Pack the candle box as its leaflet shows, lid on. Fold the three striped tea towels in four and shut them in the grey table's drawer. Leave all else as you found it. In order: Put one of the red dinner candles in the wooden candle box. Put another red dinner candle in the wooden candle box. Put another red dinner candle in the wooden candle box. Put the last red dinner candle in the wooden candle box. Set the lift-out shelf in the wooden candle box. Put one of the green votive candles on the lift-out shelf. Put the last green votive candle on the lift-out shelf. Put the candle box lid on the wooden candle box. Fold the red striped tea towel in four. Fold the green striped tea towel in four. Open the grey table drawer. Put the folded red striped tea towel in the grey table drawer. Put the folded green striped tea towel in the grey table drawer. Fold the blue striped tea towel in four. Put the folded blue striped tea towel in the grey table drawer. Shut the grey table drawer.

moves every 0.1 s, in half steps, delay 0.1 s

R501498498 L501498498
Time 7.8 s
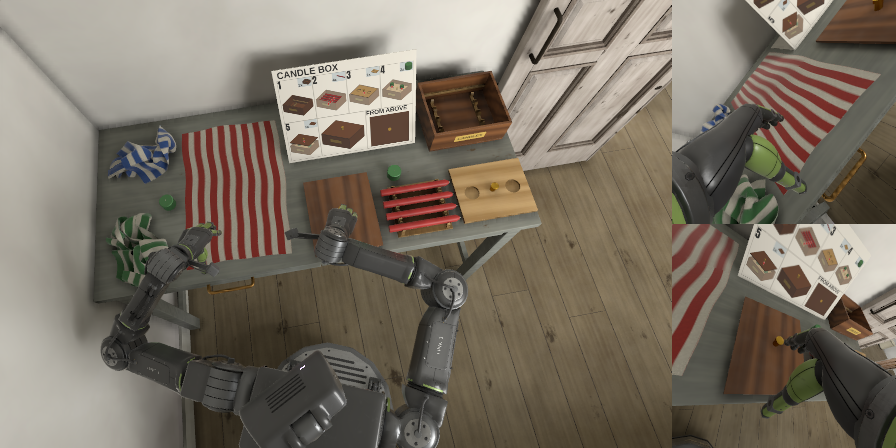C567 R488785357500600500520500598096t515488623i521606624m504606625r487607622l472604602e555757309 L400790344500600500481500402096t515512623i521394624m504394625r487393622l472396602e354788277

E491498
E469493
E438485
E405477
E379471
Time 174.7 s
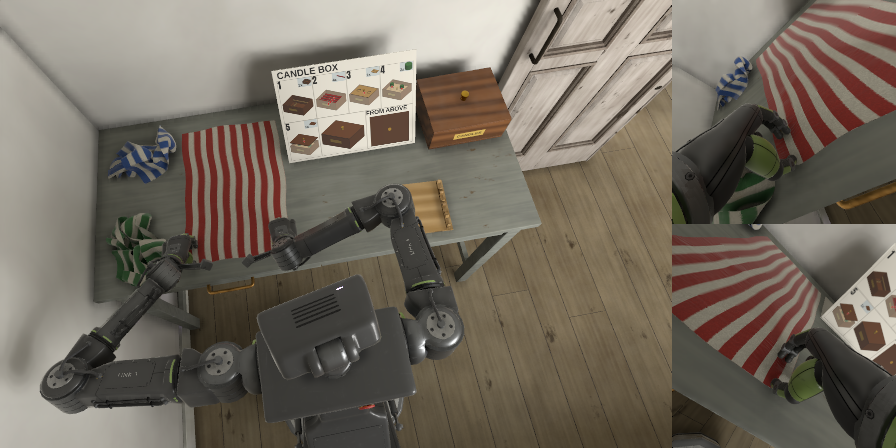C567 R447807358498600505472495596041t515520624i524576625m507576625r490540565l479539559e526744358 L381807346499600505518505402040t515479624i524424626m506425625r490460565l479461559e357735254

Rt500489501 Li500501500
Rt500493501i500499500 Li500501500
Rt500501501i500498500m500498500 Lt501502500
Rt501509499i499496499m499496499r500500499l500500499 Lt501492499i500503499m500503499l500500499
Rt501505500i500498500m500499500r499500500l501500500 Lt502482498i499507499m500507499r500500498l500500497
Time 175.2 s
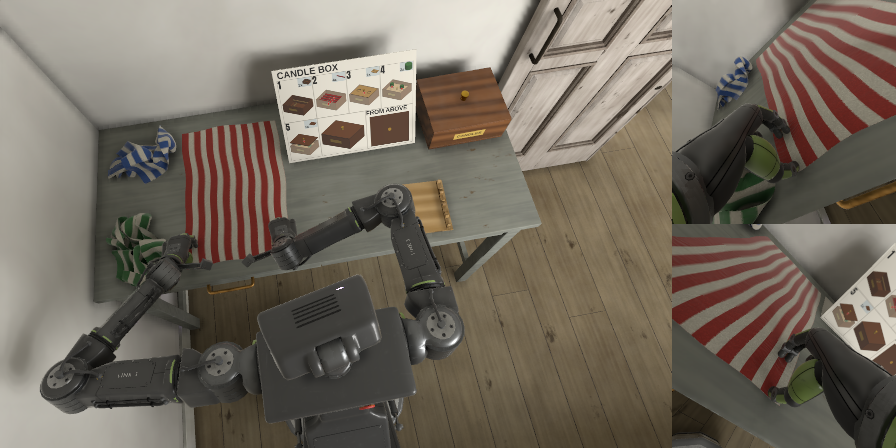C567 R447807358498600504472495596047t514513625i524575625m507575625r490540566l478539560e526744358 L381807346499600505518505402046t515485624i524424625m506424625r490460566l479461560e357735254

Rt501502499m500499500 Lt502473495i499511498m500511497r500500497l501500497
Rt501511499i500495500m500495499r500500498l500500499 Lt500501501i500500501m500500501r500500501l500500501
Rt501505500i500499500m500499500r501500500l500499500 L502500501501500498500t499510502r500500502l500500502
Rt501509499i499497499m500497499r500500499l500500499 L502498501l500500502
Rt502517496i499492498m500492498r500501498l500500498 Lt500511502
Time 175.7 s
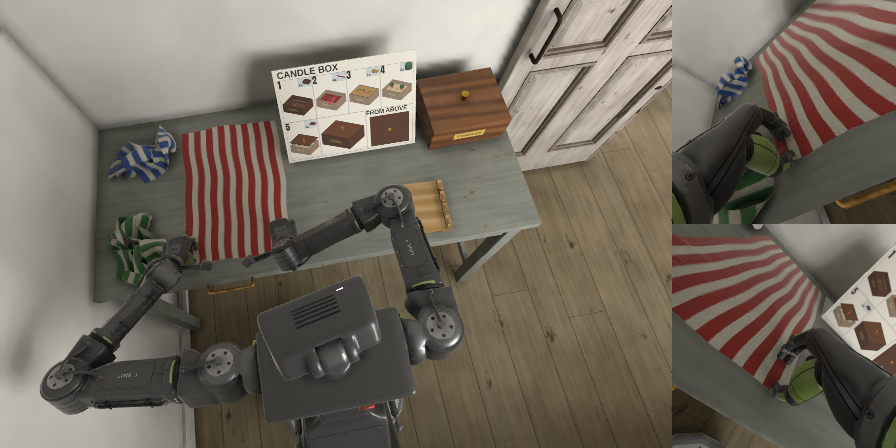C567 R447807358498600504471495596036t515520624i524571625m506571625r490540565l479539559e526744358 L381807346500600505518505402030t515473623i524428626m506428625r490460566l478461559e357735253

Rt500501501i500501501m500501501r500500501l500500501
Ri501504501 Lt500508501
Rt499489502r500500502 Lt500508501
Rt499490502
Ri500499500m500499500 Lt501498500i500503499m500502499
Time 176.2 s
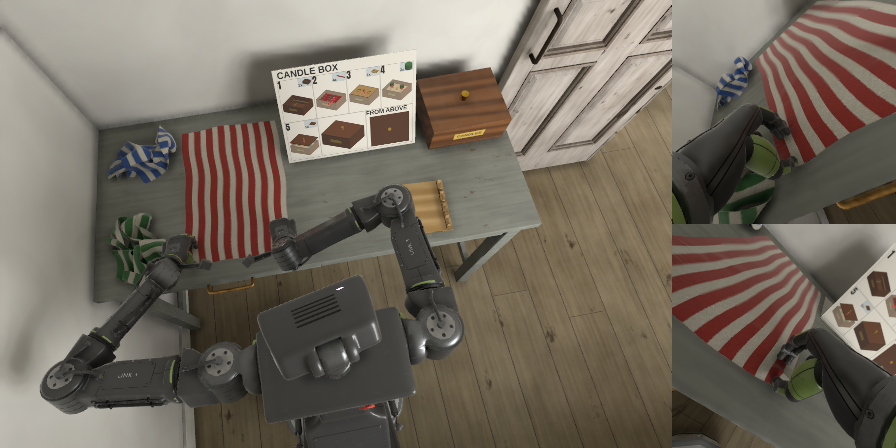C567 R447807358498600505472495596031t515526624i524572625m506572626r490540566l478539560e526744358 L381807346500600505518505402036t515479624i524427626m506428625r490460566l479461559e357735254

Ri500498500 Lt501492499i500505499m500504499r500499498l500500499
Rt501500500i500499500m500498499 Lt502484497i499508498m500507498r500500497l501500497
Rt501508499i499497500m500496499r500500498l500500498 Lt502476493i499511497m499510497
Rt500502500i500499500m500498500r500500499l501500500 Lt502478493i499511498m499510497r500500497l501499497
R503504499t501508498i500496499m500497499r500500498l501501499 Lt499511503i501495502m500496502r500500502l500500502
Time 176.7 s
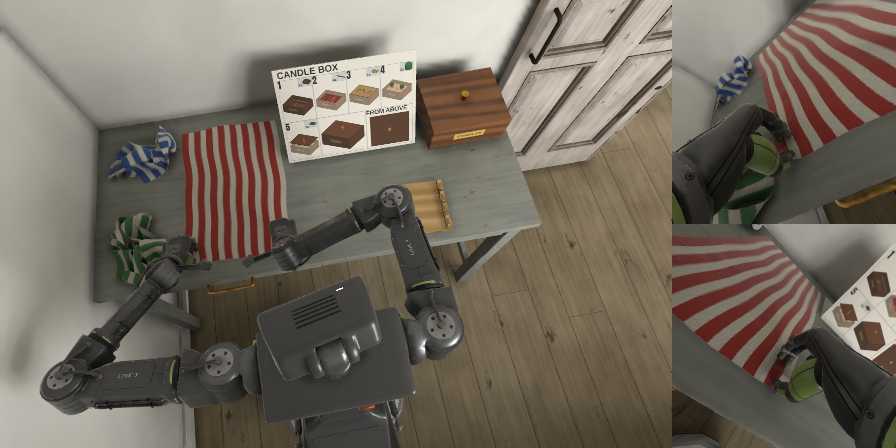C567 R447807358498600505471495596027t515527624i523570625m506568625r490540565l478539559e526744358 L381807346500600505518505402007t516460620i523438623m506437623r490460563l479461557e357735254

Rt500497500i500499500m500501500r500500501l500500501 Lr500500502
Ri500501500 Lt498519505i501492502m501494503r500499503l500500503
Rt500501500i500499500m500499500r500500501l500499500 Lr500500502
Rt500498501i500499500m500499500l501500500 Lt500507502i500501500m500501500l500500501
Rt500504499i500497499m500497499r500500499l500500499 Lt500506502
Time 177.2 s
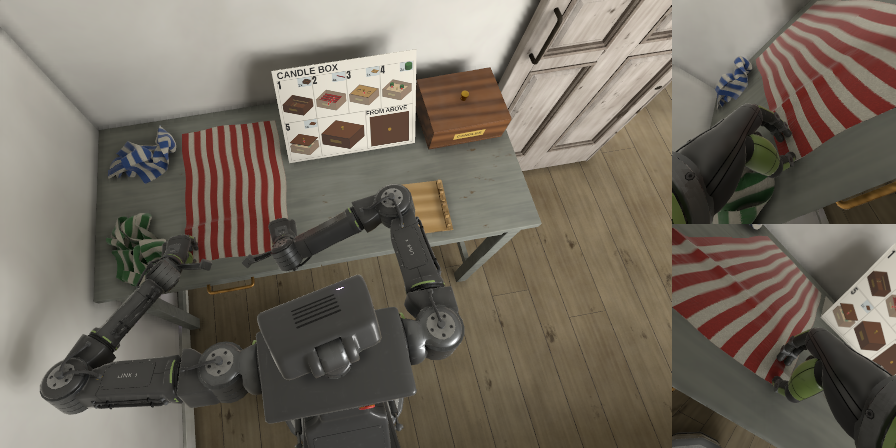C567 R447807358498600505472495596024t515529623i524568625m506568625r490540566l479539559e526744358 L381807346500600505518505402025t515472624i524432625m506432625r491460566l479461559e357735254

Rt501514497i499492499m500493498r500500497l500501498 Lt500506501
Rt500501500i500499500m500499500r499500500l500501500 Lt500506501
Rt501505500i500497500m500497500r500500499l500500499 Lt500501500
Rt500493503i501503501m500502502r500500502l500500501 Lt501495499i500503499m500502499r499500499l500500499
Rt500498501i500499500m500499500r500501500 Lt501488498i499505499m500505499r500500497l500500498
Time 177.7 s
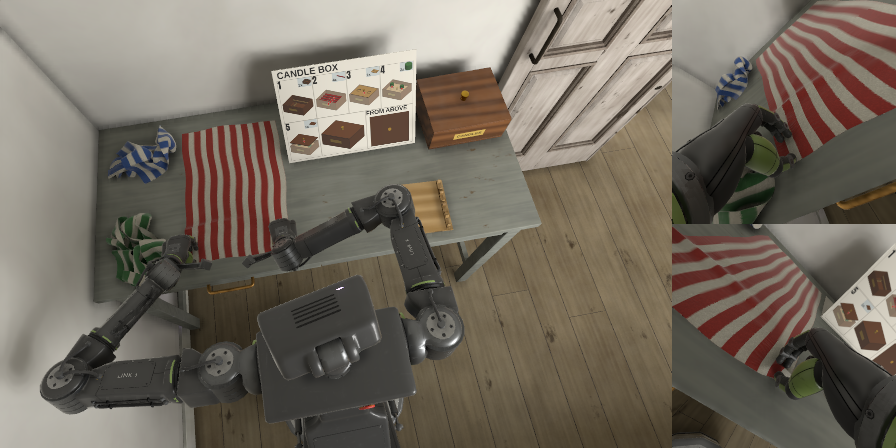C567 R447807358498600505472495596012t516536622i523563624m506563624r490540564l478539558e526744358 L381807346500600505518505402025t515473624i524433625m506433625r491460566l479461560e357735254

Rt500502500i500497500m500498500r500500497l501500497 Lt502483495i499508498m500507497r500500497l501500497
Rm500496499r500500497l501501497 Lt502486496m500506498r500500497
Rt500504499i499496499r500500497 Lt501489496i499506498m500506498r500500497l501499497
Rr500500497l500501498 Lt500500501i500501500m500501500r500500497
Rm500498500l500500498 Lt500498500i500502500m500502500r500500497l500500498
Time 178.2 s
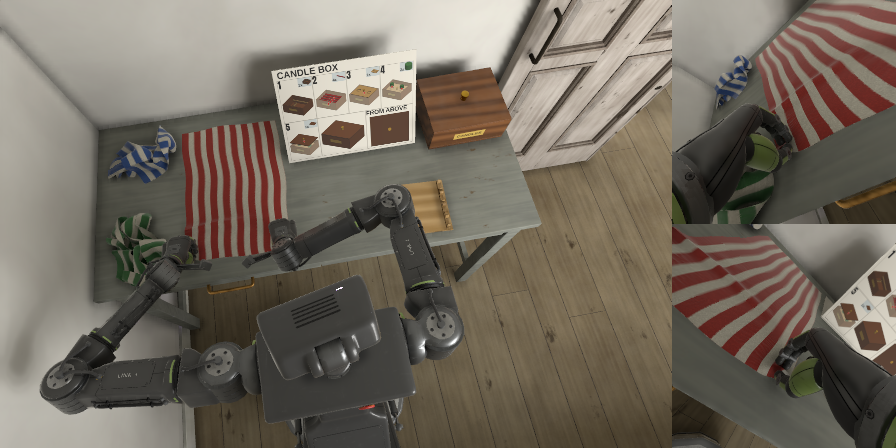C567 R447807358498600505472495596006t516539622i523560624m506560624r490540562l479540556e526744358 L381807346500600505518505402000t517456620i522442623m506441622r490460562l479460555e357735254

Rt500504499i500497500m500497499r500500497l500500498 Lt500495499i500503500m500503500r500500497l500500498
Rt501507498i500496499m499496499r500501497l500501498 Lt500492497i500505499m500505499l500500498
Rt502515494i499492498m499493497l500501498 Lt500492497m499506499r500499498l500499498
Rt502518492i499491497m499491496l500501498 Lt501490496i499505499m499507498
Rt502519491i499489496m500490496r499501499 Lt501489495i499505498m499507497r500499499l500499499
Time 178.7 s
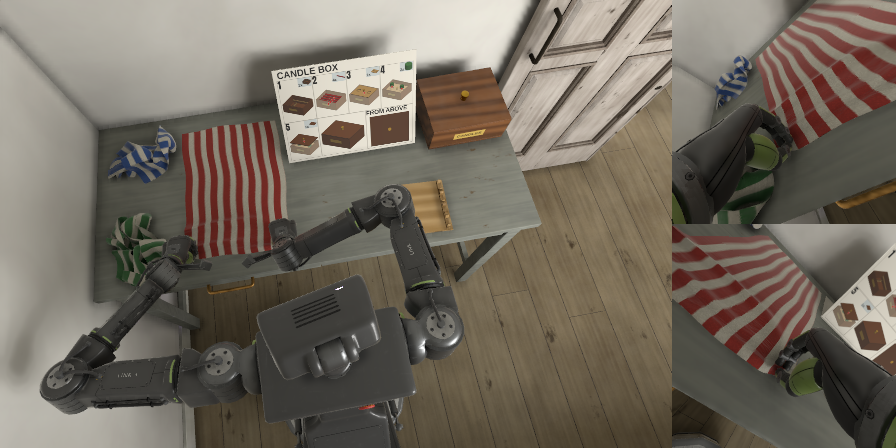C567 R447807358498600505472495596000t516542621i523558624m506557623r490541557l478541552e526744358 L381807346500600505518505402000t516455621i523445623m506442623r491459558l479459552e357735253

Rt503522489i498488495m500489495 Lt502485493i499507497m500509496r499499499l500499499
Rt503524488i498486495m500488494r500501499 Lt502483492i499509497m500510496
Rt503525488m499488494r500501499 Lt502481490i498509496m500512495r499499499
Ri498485494 Lt503478489i498511496m499513494r500499499
Rt502526487m498487494 Lt503477488m499514493
Ri496484494 Lr500498499
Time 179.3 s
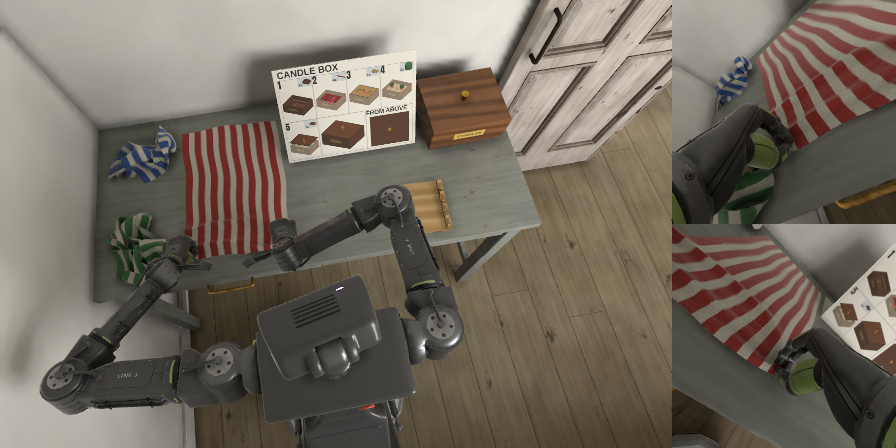C567 R447807358498600505472495596000t517543622i525558624m506557624r490543556l478542551e526744358 L381807346500600505518505402000t516454621i523447624m506442624r490458556l478458551e357735253

Rm499485493 Lt503477488i497512495
Lm499515494
Rt503527486i497483493 Lm499515493
hold
Rt503528486 Lt503476487i498513494m498516492
hold
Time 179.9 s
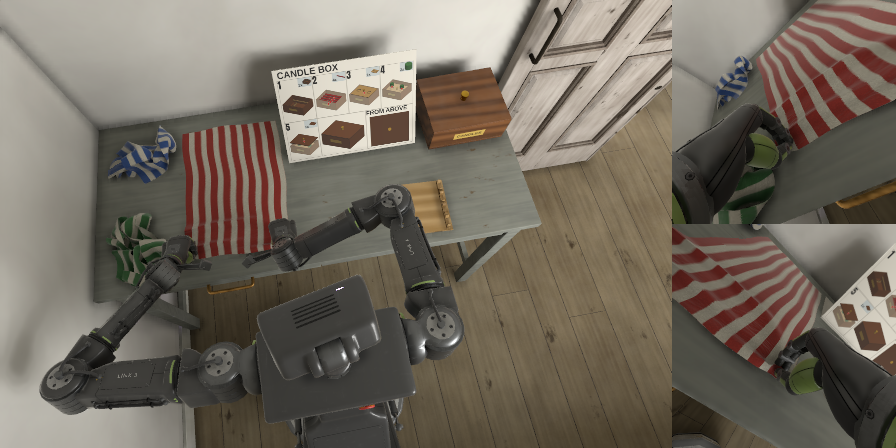C567 R447807358498600505472495596000t517542622i523557625m508556624r490543556l478542551e526744358 L381807346499600505518505402000t517454621i522446624m507443624r490457556l478458551e357735253

Rm498485492
Lm503510495
Rt502528485i497482493 Lt503479488
Li497515494m501502500
Rt502529485 Lm500502500
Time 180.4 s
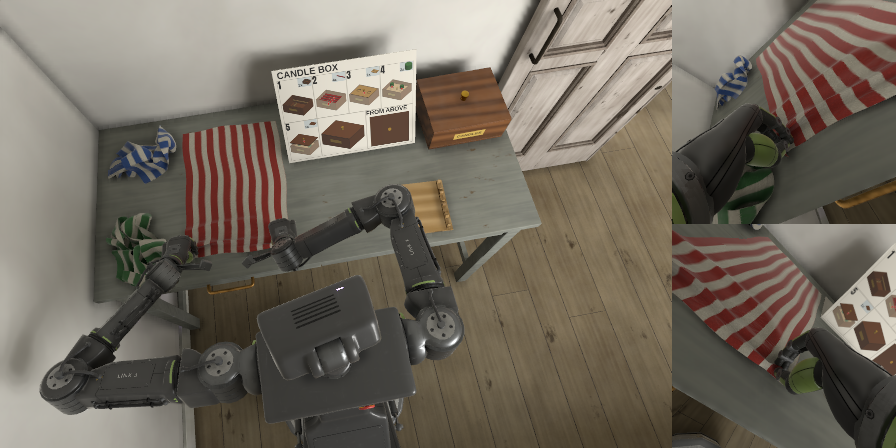C567 R447807358498600505472495596000t518542622i524557625m510556624r490543556l478542551e526744358 L381807346500600505518505402000t516448619i523445624m505456618r490457556l478458551e357735253

Li497516493
Lt503480489
R503500499 L503496499i496516493m500502499
R503496499m495484492 L503492499
R503486499 L502484501
R502476501 L502476501
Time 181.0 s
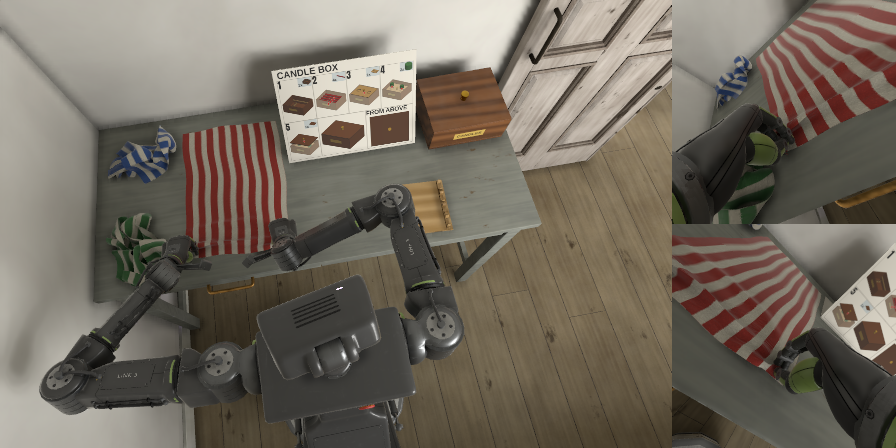C567 R447807358499600505472495596000t518542623i525557625m510555625r490543556l478542551e526743358 L381807346500600505518505402000t516445619i524446625m505457618r490457556l478458551e357734253

R500470500t501530484i495482492 L504468502
R500466500 L502464501
R502464501 L502464501
R503464503 L501464503
R501468503 L501468503
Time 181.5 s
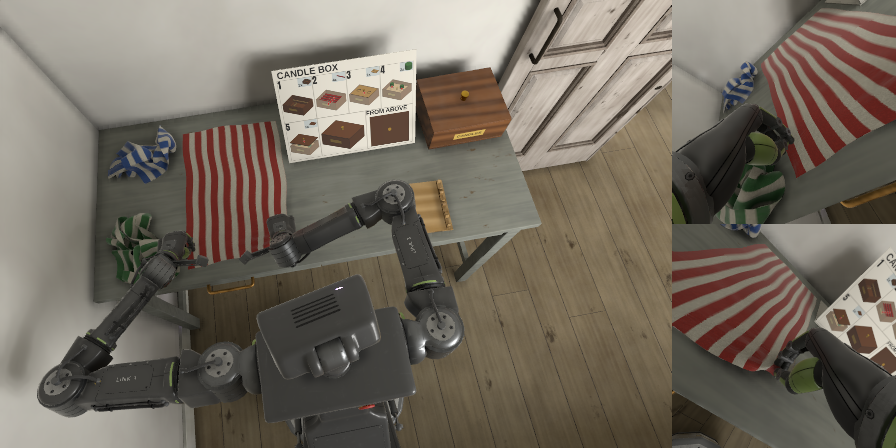C567 R447798359498600505472495596000t518542623i524557626m509555625r490543556l478542551e527738359 L381798347500600505518505402000t516445619i524446625m505457618r490457556l478458551e357733251

R502470501 L502470501t503485491m500501500l500499499
R503478499 L503478499t502492495i498510496m500498502r500499498l500499498
R503486499 L503486499t500500499i499506498m500494504
L502492501t499508502i500502500m501491506r500499498l500499498
R502496501 Lt498512503i500500501m501489506r499500500l500500501
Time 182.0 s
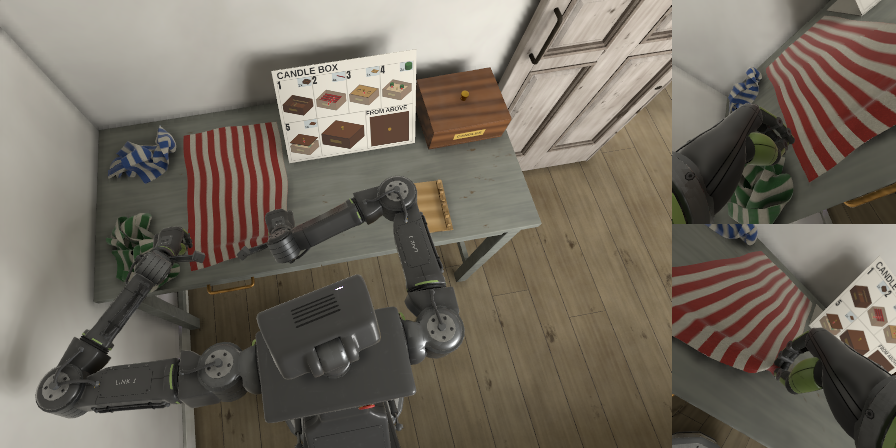C567 R447793359498600505472495596000t518542623i524557626m509555625r490543556l478542551e527736359 L381793347500600505518505402000t516447619i525446625m505457619r490456554l478457549e357733251

Li499500501r500501503l501501503
Lr500502504l501502504
Lm500493504r500502504l501502503
Lt497512503i500502500m500496504r500502508l501502507
Lt497509503i500504500m500499503r500502508l501502507
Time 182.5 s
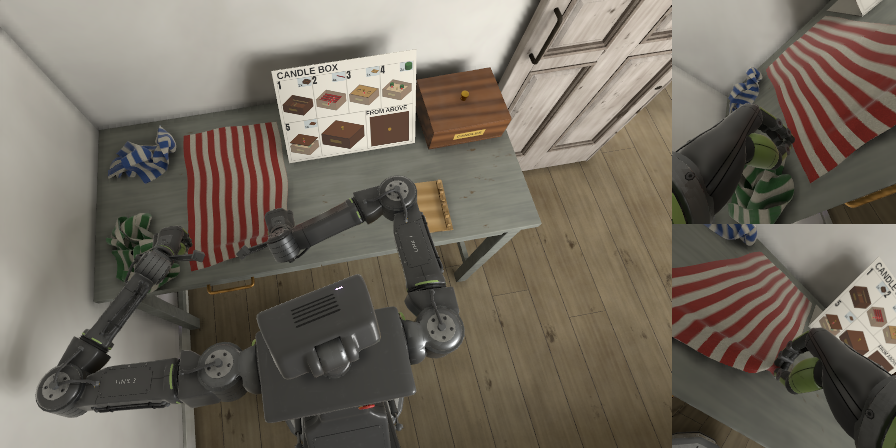C567 R447793359499600505472495596000t518542623i524557626m509555625r490543556l478542551e527735359 L381793347500600505518505402000t516454621i525445626m505449624r490458559l478459553e357733251

R505498498 L505496498
Lt500502501
Lt501500501
hold
Lt501499500i499503499m500502499
Lt501497499
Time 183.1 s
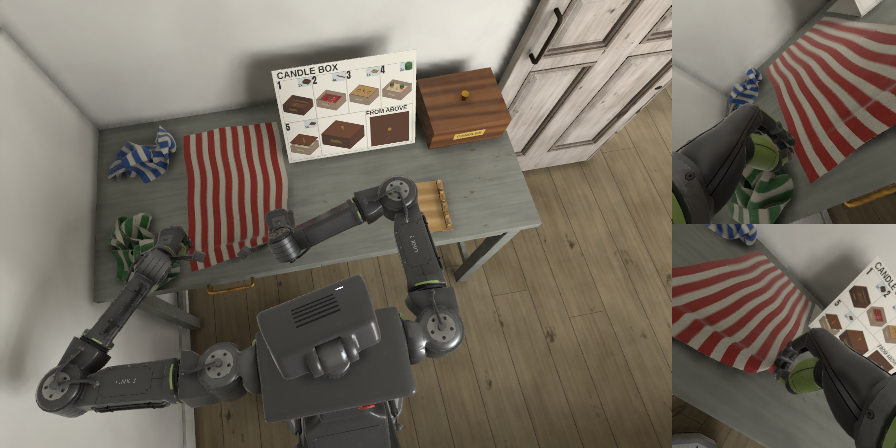C567 R447793359499600505472495596000t518542623i524557626m509555625r490543556l478542551e527735359 L381792347500600505518505402000t515462624i524450626m505450625r490460566l479461560e357733251

Lt501502500i500495501m501496500
Lt500509501i499492499m501487500
Lt500512501i501485501m501484500
Li500486501m500488500
Li500491500
hold
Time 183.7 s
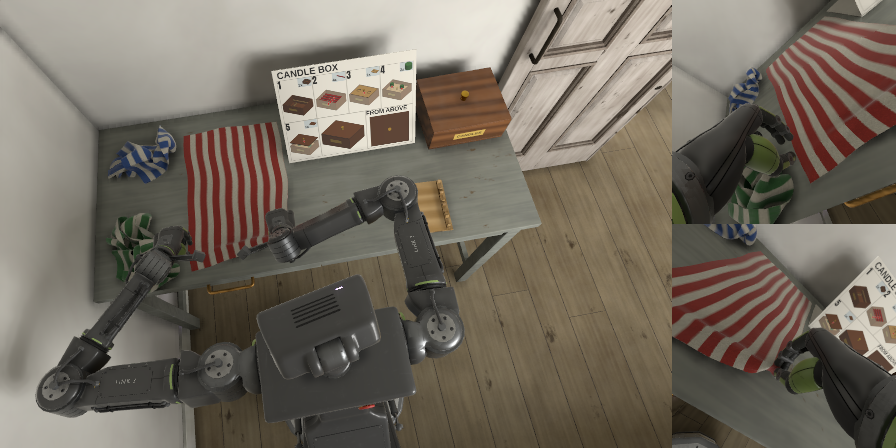C567 R447793359499600505472495596000t518542623i524557626m509555625r490543556l478542551e527735359 L381792347500600505518505402023t515472624i524435627m506434625r490460566l479461560e357733251

Li500499499
hold
hold
L503500499t500508500i500492500m500491500
L503502497
L508506497497500501500t500508500i500492500m500492500
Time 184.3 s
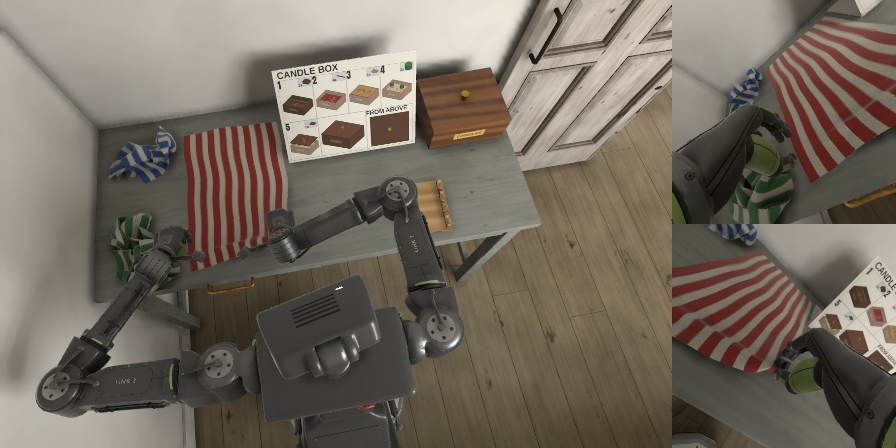C567 R447793359499600505472495596000t518542623i524557626m509555625r490543556l478542551e527735359 L381793347500600505518505402033t515477624i524429625m506429625r490460566l479461560e357733251

L511514494494500500500t500505500i500495500m500496500
L515522491494500500500t500505500i500495500m500496500
L515526491494500500500
L513528495494500500500
L508532497
